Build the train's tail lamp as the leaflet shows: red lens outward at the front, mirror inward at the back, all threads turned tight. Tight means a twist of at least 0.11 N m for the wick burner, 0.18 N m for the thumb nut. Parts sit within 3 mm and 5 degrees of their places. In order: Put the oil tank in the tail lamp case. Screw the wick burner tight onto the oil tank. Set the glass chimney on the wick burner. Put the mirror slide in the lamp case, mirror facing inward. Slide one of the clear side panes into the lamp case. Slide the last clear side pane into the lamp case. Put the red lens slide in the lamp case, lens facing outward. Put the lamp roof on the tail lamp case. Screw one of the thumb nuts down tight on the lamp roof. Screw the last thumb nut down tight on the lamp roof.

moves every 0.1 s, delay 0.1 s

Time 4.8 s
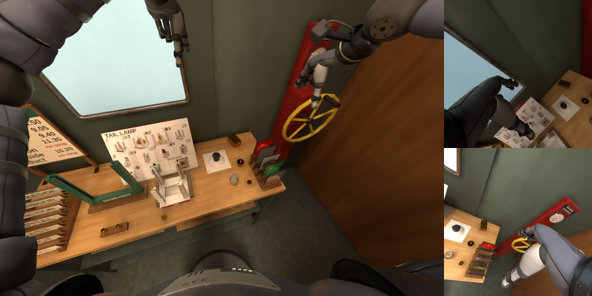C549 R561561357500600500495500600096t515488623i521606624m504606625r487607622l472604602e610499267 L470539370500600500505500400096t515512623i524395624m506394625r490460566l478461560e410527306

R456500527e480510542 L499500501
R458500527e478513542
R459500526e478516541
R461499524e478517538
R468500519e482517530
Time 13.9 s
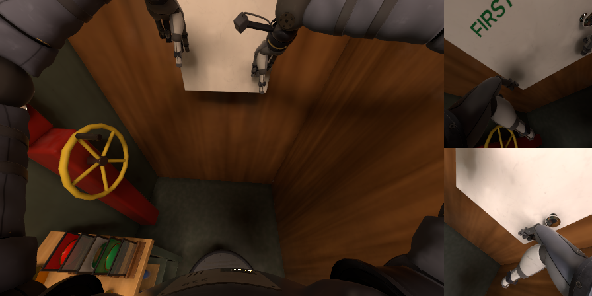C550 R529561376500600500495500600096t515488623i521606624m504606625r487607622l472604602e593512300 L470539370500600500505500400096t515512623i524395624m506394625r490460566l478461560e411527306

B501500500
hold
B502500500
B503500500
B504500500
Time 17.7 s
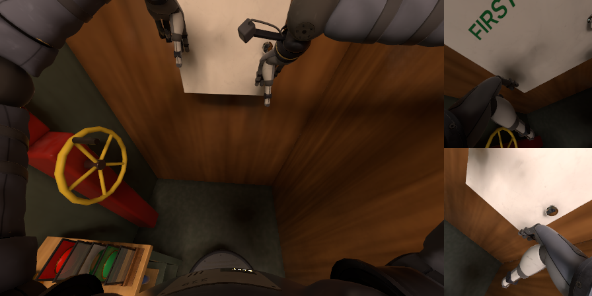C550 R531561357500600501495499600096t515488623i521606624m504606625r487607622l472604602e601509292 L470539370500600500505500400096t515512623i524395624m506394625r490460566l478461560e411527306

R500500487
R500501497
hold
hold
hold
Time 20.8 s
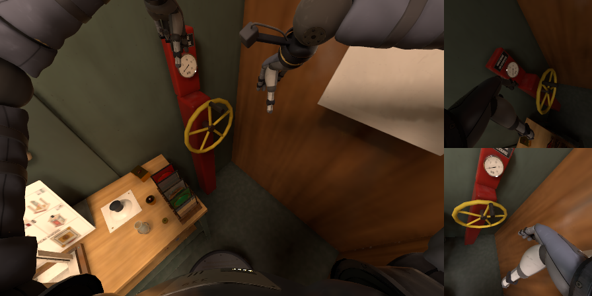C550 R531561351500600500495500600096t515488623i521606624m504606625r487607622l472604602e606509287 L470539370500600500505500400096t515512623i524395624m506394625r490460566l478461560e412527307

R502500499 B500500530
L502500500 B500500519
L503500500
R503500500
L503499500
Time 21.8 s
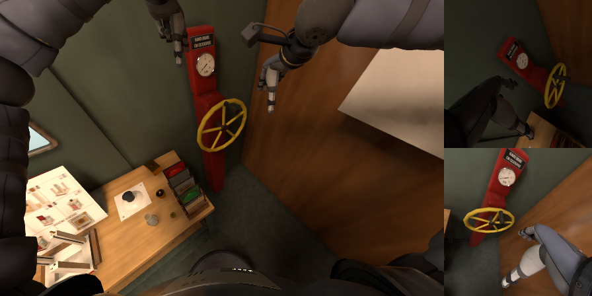C550 R532561351500600500495500600096t515488623i521606624m504606625r487607622l472604602e605509288 L470539370500600500504500400096t515512623i524395624m506394625r490460566l478461560e411527306

R535499476 L475538500500506502500t500488501
R540499472 L475543499501506502500t500488500i500504500m500512500
R542500470e536527466 L475548499501507501500t500496500i500502500m500505500
R541500471 L475548500501507501500t500497500i500503500m500502500
R541500472 L474548501500507501500t500487501i499509500m500506500r500499498l501499498e474525484
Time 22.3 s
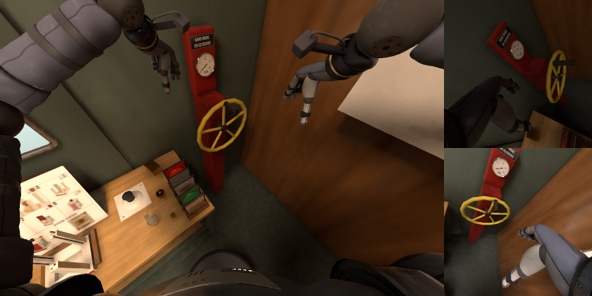C550 R552561337499600500495500600096t515488623i521606624m504606625r487607622l472604602e621518274 L456561370497600501493501400075t515498624i524408626m506408625r490460566l478461560e396540302

R541500472 L474548501500507501500t500498500i500501500m500501500r500499500l501500500e475523482
R542500471 L474547500500507502500i500498500
R542500471 L474547500501506502500r500500501
R542500471 L474547500501506501500
R542500471 L474548500500507501500
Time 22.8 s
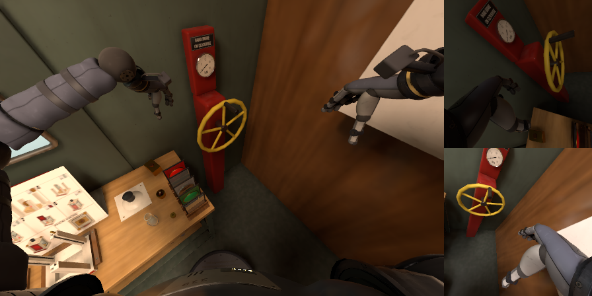C550 R574561322499600501495499600096t515488623i521606624m504606625r487607622l472604602e635540254 L442588371494600502480501402071t515496624i524410626m506410625r490460566l479461560e383554292

R541500472 L474548501500507502500
R539500474 L474548501501507502500e487515482
R532499478 L475547501501507501500e490513485
R524499483 L474547500501506501500e492515486
R513499491 L474548500501506501500e494514488
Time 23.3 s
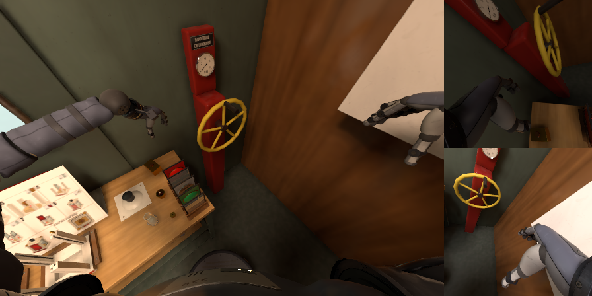C550 R593561308499600501495499600096t515488623i521606624m504606625r487607622l472604602e637565241 L428613371492600504467501406072t515496624i524410626m506409625r490460566l479461560e376563283

L474548500501507501500
L474548501501507502500
R500500501 L474548501500507502500
L474547501500507501500
L475547500501506501500
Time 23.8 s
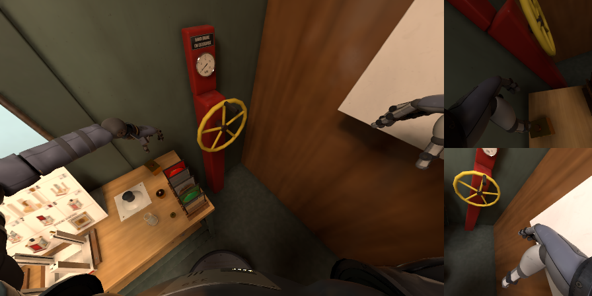C550 R596561307500600500495500600096t515488623i521606624m504606625r487607622l472604602e636568240 L414639371490599505455500411072t515496624i524410626m506409625r490460566l479461560e375571278

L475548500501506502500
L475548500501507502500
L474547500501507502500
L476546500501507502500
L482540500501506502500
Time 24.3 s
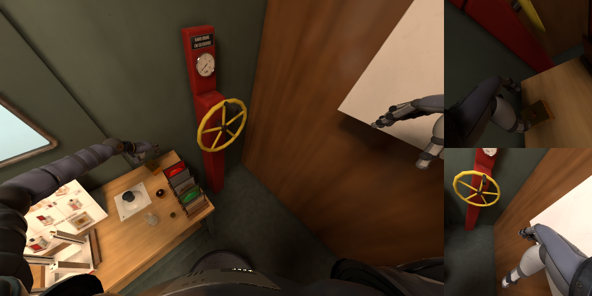C550 R596561307500600500495500600096t515488623i521606624m504606625r487607622l472604602e636568240 L401665372488599508445500416072t515496624i524410626m506409625r490460566l479461560e378582278

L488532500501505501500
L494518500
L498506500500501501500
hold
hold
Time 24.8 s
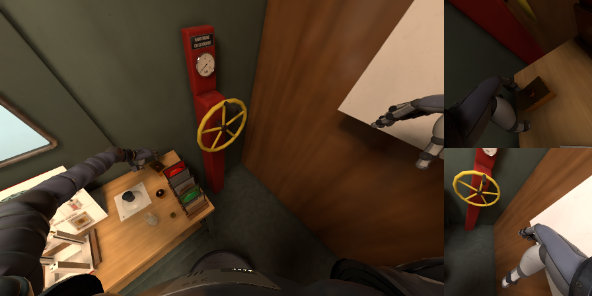C550 R596561307500600500495500600096t515488623i521606624m504606625r487607622l472604602e636568240 L396676372487599509440500420072t515496624i524410626m506409625r490460566l479461560e385592280

hold
L509494499e495491500
L518490498
L527493496500499500500
L532500495
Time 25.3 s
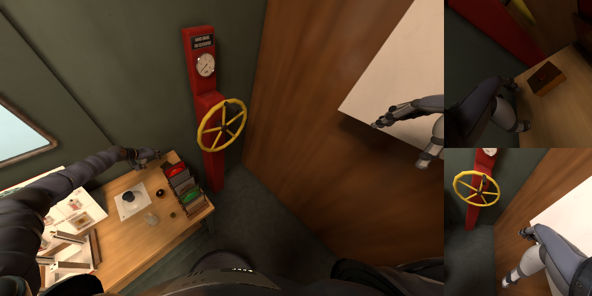C550 R596561307500600500495500600096t515488623i521606624m504606625r487607622l472604602e636568240 L401674371487599509441500420072t515496624i524410626m506409625r490460566l479461560e383589280

L525505496
L515508498
L507507499
hold
hold
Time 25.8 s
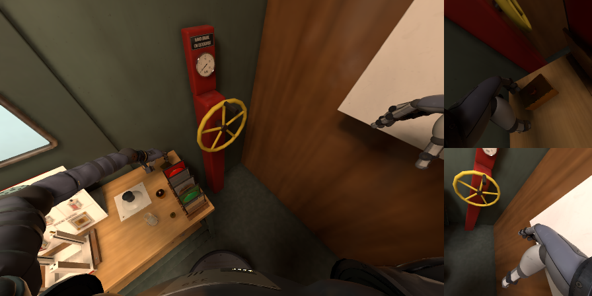C550 R596561307500600500495500600096t515488623i521606624m504606625r487607622l472604602e636568240 L411676370487599509441500419072t515496624i524410626m506409625r490460566l479461560e384588281

hold
L504494499497499496500
L510490499494499491500
L518493499491500488500
L523500498490500486500
L518505499492499488500
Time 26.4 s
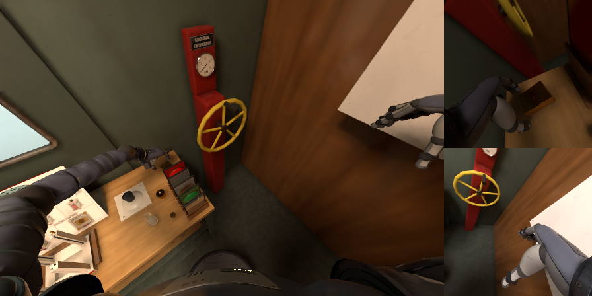C550 R596561307500600500495500600096t515488623i521606624m504606625r487607622l472604602e636568240 L415674369498600501442500419072t515496624i524410626m506409625r490460566l479461560e385589282

L510509499494499492500
L504507499497500496500
hold
hold
hold
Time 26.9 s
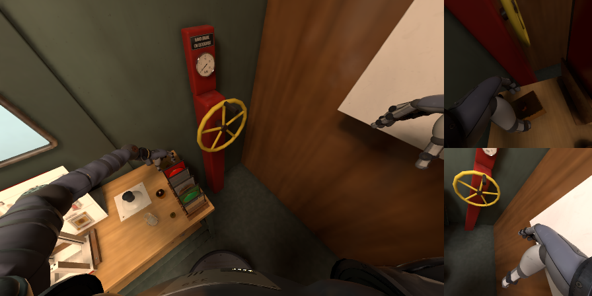C550 R596561307500600500495500600096t515488623i521606624m504606625r487607622l472604602e636568240 L421676368511599492442500419072t515496624i524410626m506409625r490460566l479461560e390594284

L500508500
L500517500t500496500i500503500m500504500
L501519500t500495500i500502500m500502500
L500514501t500483499i500507500m500508499r500500498l500500498
L500508500t500496500i500501500m500502500r499500500l499500500
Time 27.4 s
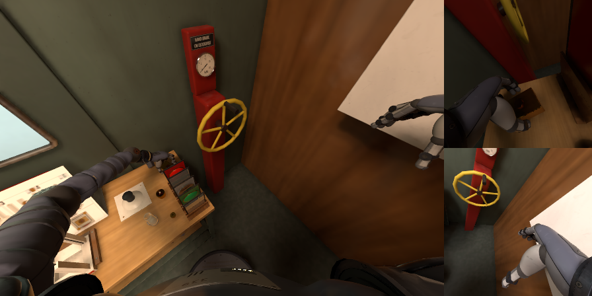C550 R596561307500600500495500600096t515488623i521606624m504606625r487607622l472604602e636568240 L421682368511599492442500419067t515494624i524412626m506412625r490460566l479461560e394597285

Lt500502500i500501500r500500501l500500501
Lt500508500r500500501l500500501
Lt500497500i500504500m500504500
Lt500495500
Li500504500m500505500
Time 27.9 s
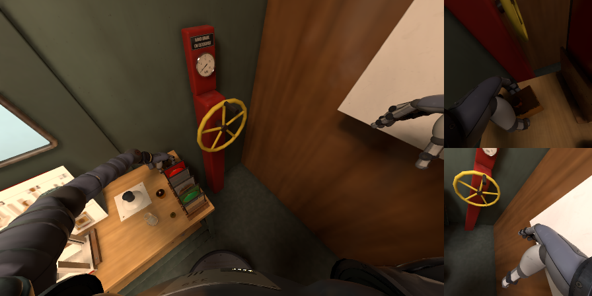C550 R596561307500600500495500600096t515488623i521606624m504606625r487607622l472604602e636568240 L421684368511599492442500418062t515492624i524414626m506415625r490460566l479461560e395598285

Lt500496500i500505500m501500500
Lt500501500
Lt500495500i500502500m500503500
Lt501480497i499508499m500510498r500500498l500499498
Lt502467492i499515498m499516496r500500497l501500497
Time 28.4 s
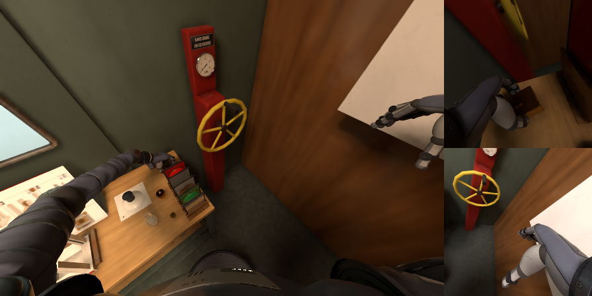C550 R596561307500600500495500600096t515488623i521606624m504606625r487607622l472604602e636568240 L421684368511599492442500418053t515487624i524419626m506418625r490460566l479461560e395598285

Lt503465490i498517497m499517495l501500497
Lt503464490i499519497m499519495r500500497l501499497
Lr500500497l501500497
Ll500500498
Lr500500497l500500498
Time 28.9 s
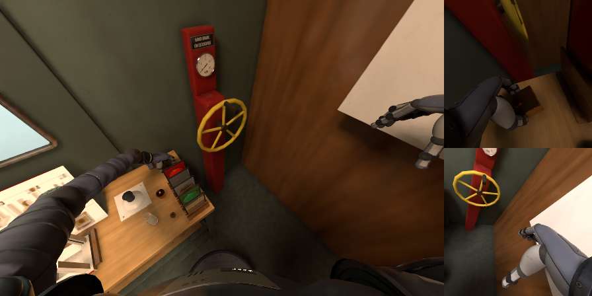C550 R596561307500600500495500600096t515488623i521606624m504606625r487607622l472604602e636568240 L421684368511599492442500418050t515484624i524419625m506419625r490460561l479460555e395598285

L500500500
Li498519497r500499497l500499498
L499499499
L494492496e489492497
L490486492r500499499l500499498
L486490490
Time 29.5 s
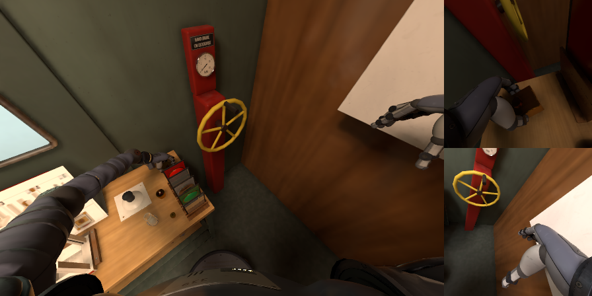C550 R596561307500600500495500600096t515488623i521606624m504606625r487607622l472604602e636568240 L420683368511599492442500419050t515484624i523419625m506419625r490459558l479459552e394597285

L486500489
L491506493r499499499
L497508497
L501505500
hold
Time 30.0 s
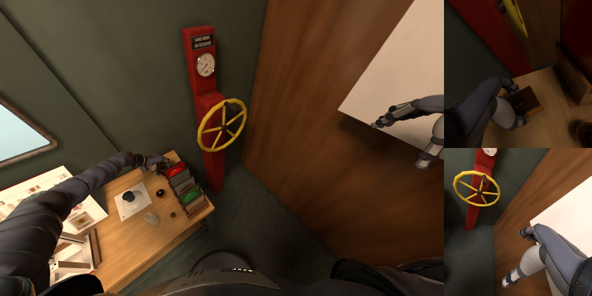C550 R596561307500600500495500600096t515488623i521606624m504606625r487607622l472604602e637568240 L415683364511599492442500419050t515484624i523419625m506419625r490458556l478459551e390597281

hold
hold
L500500499t501472493i499514498m500514497r500499500
Lt500490499i500505500m500505500
L500500500t500501500i500499500m500499500r500501500
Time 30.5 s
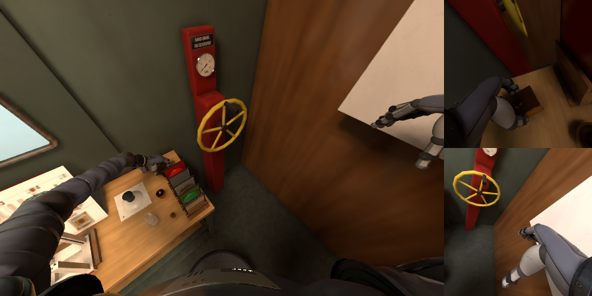C550 R596561307500600500495500600096t515488623i521606624m504606625r487607622l472604602e636568240 L415684364511599492442500418050t515484624i523419625m506419625r490458556l478459551e390597281

Lt500502500i500498500m500498500r500501500
Lt500503500i500497500m500497500
Lt500504500i500496500m500496500
Lt500513500i500490500m500490500r500500503l500500503
Lt500510500i500493500m500493500r500501504l500501503
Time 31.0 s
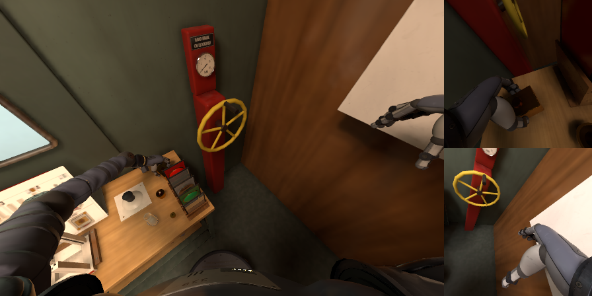C550 R596561307500600500495500600096t515488623i521606624m504606625r487607622l472604602e636568240 L415684364511599492442500418057t515488625i523416626m506416625r490458556l478459551e390597282

Lt500506500i500497500m500497500r500501508l501502506
Ll500501503
hold
Lr500500502l500500502
L500498500
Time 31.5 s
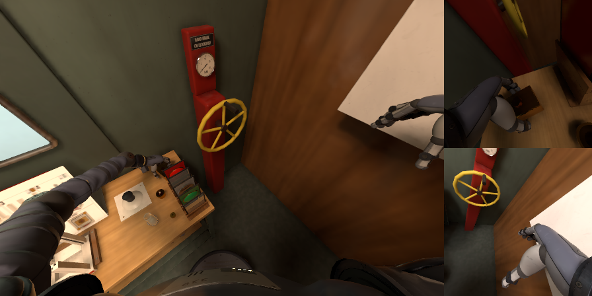C550 R596561307500600500495500600096t515488623i521606624m504606625r487607622l472604602e636568240 L415684364511599492442500418072t515497625i523410626m506410625r490459564l478460556e390597282

L500486500r500500501
L500474500l501500502
L500476500504500505500
L502486499507500511500
L503496499509500513500
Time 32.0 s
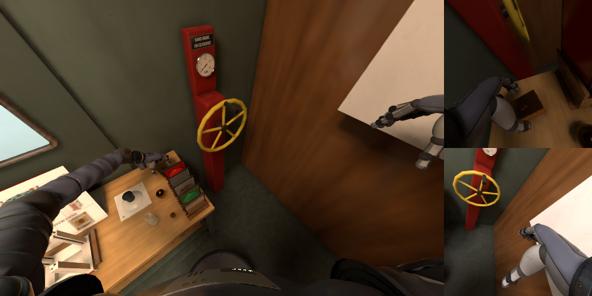C550 R596561307500600500495500600096t515488623i521606624m504606625r487607622l472604602e636568240 L415676364508600494442500418072t515497625i523410626m506410625r490460566l479460559e385592279

L503501499509501512500l500501500e492486501
L502504499507501510500
L502503500505500507500
hold
hold
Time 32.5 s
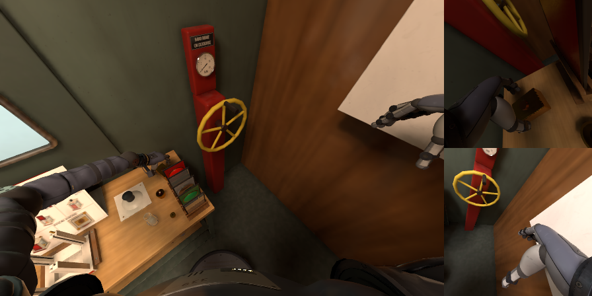C550 R596561307500600500495500600096t515488623i521606624m504606625r487607622l472604602e636567240 L415676364488599508442500419072t515497625i523410626m506410625r490460566l479461559e381586279

hold
hold
L500510499
L500518499t500497500i500503500m500504500
L500519500501500500500
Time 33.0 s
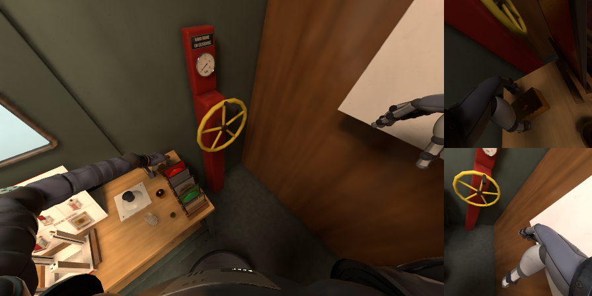C550 R596561307500600500495500600096t515488623i521606624m504606625r487607622l472604602e636567240 L415679364487599508442499419072t515497625i523410626m506410625r490460566l479461559e381586279

L500514500t500497500i500503500
L500508500t500498500i500501500
Lt501486500i500506500m500507499r500500498l500499499
Lt500497500i500501500m500502500r500501500l501500500
Lt500487499i500507500m500508499r500500498l500499498
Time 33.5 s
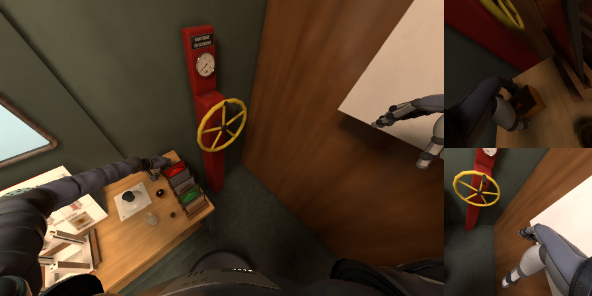C550 R596561307500600500495500600096t515488623i521606624m504606625r487607622l472604602e636568240 L415684364487599509442500419057t515488625i523416626m506417625r490460565l478461559e384590280

Lt499503499i500504499m500505500r500500501l500500501
L500501500i500504500
Lt500495500m500502500
Lt501477497i500507499m500506498r500500498l501500499
Lt503466493i499514498m500513496r500500497l501500497
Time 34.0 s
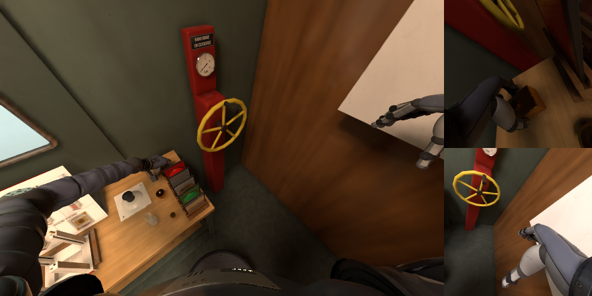C550 R596561307500600500495500600096t515488623i521606624m504606625r487607622l472604602e636567240 L415684364487599509442500419053t515489624i523420626m506420625r490460566l478461559e384590280

Lt503464491i499517497m500517495
Lt503465491i498519497m500520495r500500497l501500497
Li498520497r500500497
Lm499520495l501499498
Lt503464490i499519497r500500497l500500498
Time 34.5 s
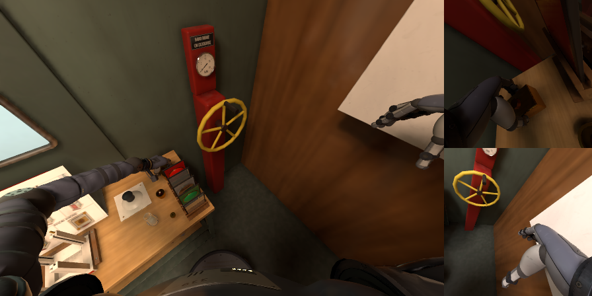C550 R596561307500600500495500600096t515488623i521606624m504606625r487607622l472604602e636567240 L415684364487599509442500419050t515485624i523421625m506421625r490460561l479461555e384590280

hold
Lr500499497l500500498
hold
hold
L499500499r500499498l500499499
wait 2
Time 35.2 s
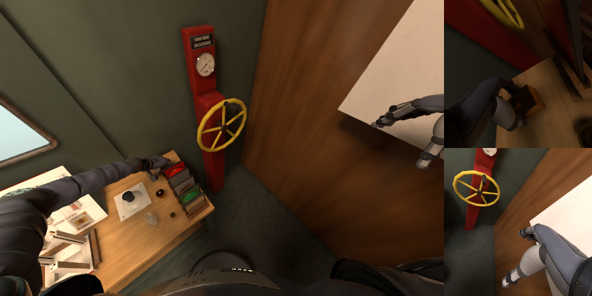C550 R596561307500600500495500600096t515488623i521606624m504606625r487607622l472604602e636567240 L415684364487599509442500419050t515485624i524421625m506421625r490459557l479460552e384590280

Lr499498499l500499499
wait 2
L500486499
L500471499e487481497
L500457502
L501450500
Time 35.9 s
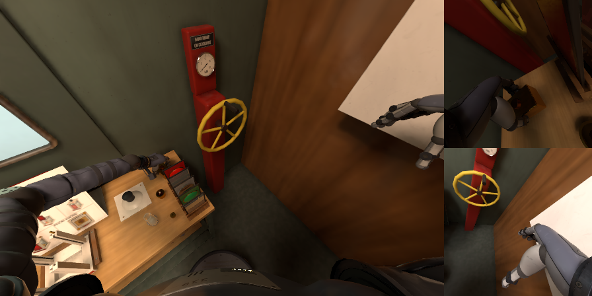C550 R596561307500600500495500600096t515488623i521606624m504606625r487607622l472604602e636568240 L415677363487599509442500419050t515486625i524421626m506421625r490457556l478458551e382587279

L501447500
L501448500
L500450500
L500449501
L500449500
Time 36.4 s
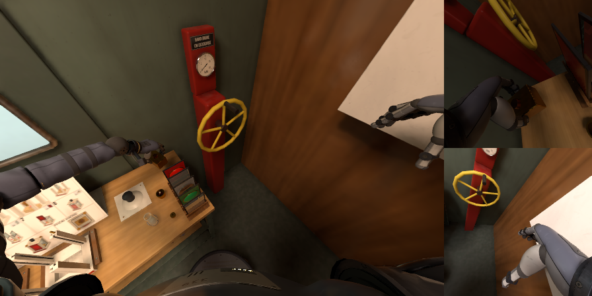C550 R596561307500600500495500600096t515488623i521606624m504606625r487607622l472604602e636568240 L415650364487599510442500419050t515486625i524421626m506421625r490457556l478458551e373575274

L500450500e493480496
L501451500e494479497
L501453500
L500462499
L500473500
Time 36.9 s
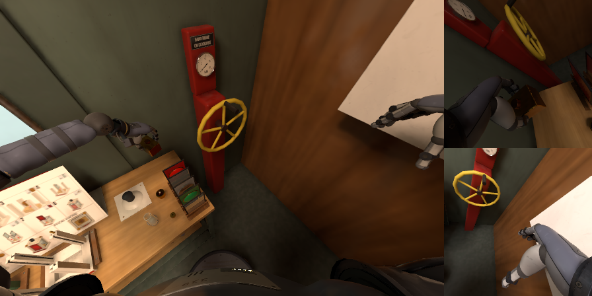C550 R596561307500600500495500600096t515488623i521606624m504606625r487607622l472604602e636568240 L415624364487599510442500419050t515486625i524421626m506421625r490457556l478458551e369564271

L500485500
hold
hold
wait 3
L501499500
hold
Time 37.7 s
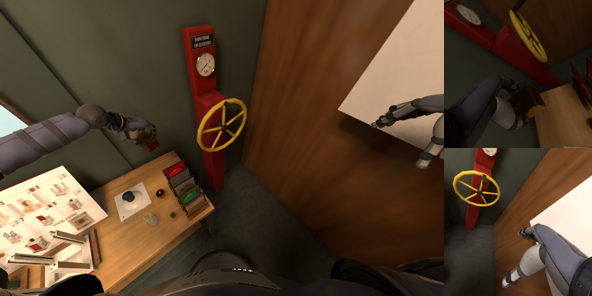C550 R596561307500600500495500600096t515488623i521606624m504606625r487607622l472604602e636568240 L415619364488599509442500419050t515486625i524421626m506421625r490457556l478458551e369562271

hold
hold
B500500503
B500500512
B500500526
L498498499 B500500540
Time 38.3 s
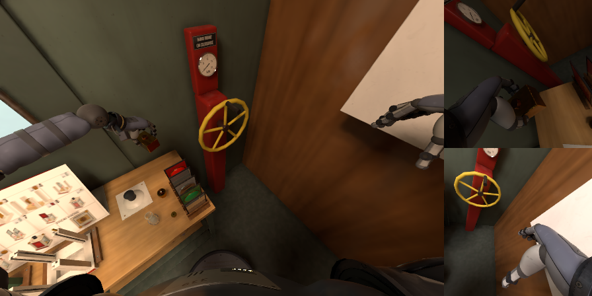C550 R595561307500600500495500600096t515488623i521606624m504606625r487607622l472604602e636568239 L415619364487599509442500419050t515486625i524421626m506421625r490457556l478458551e369563272

R498499500 B500500551
R497499500 L498499499 B500500560
L499499499t501464490m500519495 B500500568
L499499498 B500500573
B500500575
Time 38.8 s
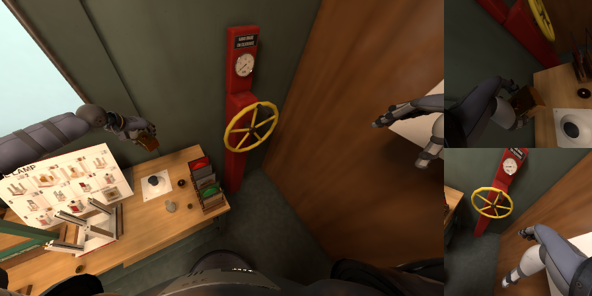C550 R595561307500600500495500600096t515488623i521606624m504606625r487607622l472604602e637567236 L415619364487599509442500419050t515486625i524421626m506421625r490457556l478458551e370562274

B500500575
B500500573
B500500568
B500500560
Lt504464490 B500500550
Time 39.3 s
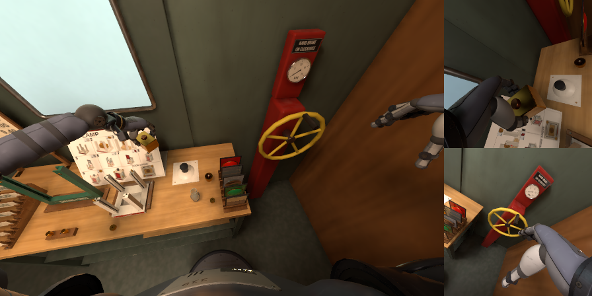C550 R595561307500600500495500600096t515488623i521606624m504606625r487607622l472604602e637567237 L415619363488599509442500419050t514485624i524421626m507421625r490457556l478458551e370562273

L502498500 B500500539
R502500499 B500500526
L502498500 B500500513
R502500499 L503498501
hold
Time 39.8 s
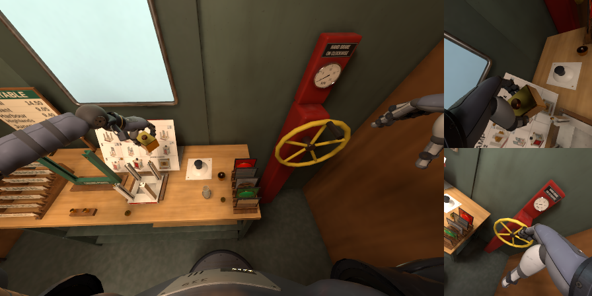C550 R595561307500600500495500600096t515488623i521606624m504606625r487607622l472604602e637567240 L415619364488599509442500419050t515486625i524421626m507421625r490457556l478458551e369562271

hold
R501500499 L500499499
hold
hold
hold
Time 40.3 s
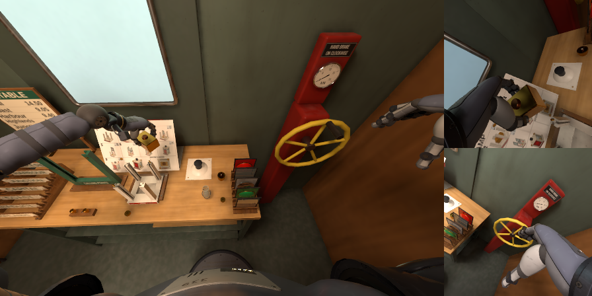C550 R596561307500600500495500600096t515488623i521606624m504606625r487607622l472604602e636568240 L415619364488599509442500419050t515486625i524421626m507421625r490457556l478458551e369563271

hold
L500482499500498500500
L500464499500495500500
L498450497500493500500
L497447493500492500500
L494445488500491500500
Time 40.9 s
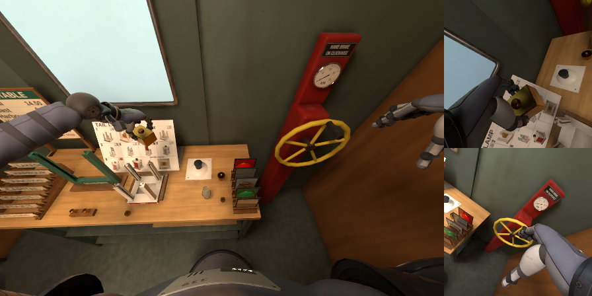C550 R596561307500600500495500600096t515488623i521606624m504606625r487607622l472604602e636568240 L415607363487599508447500415050t515486625i524421626m507421625r490457556l478458551e368559270

L490449483500490500500
L482459473500490500500
L476474465499491500500
L476501464499491500500
L479527469500491500500t504463490i497518497
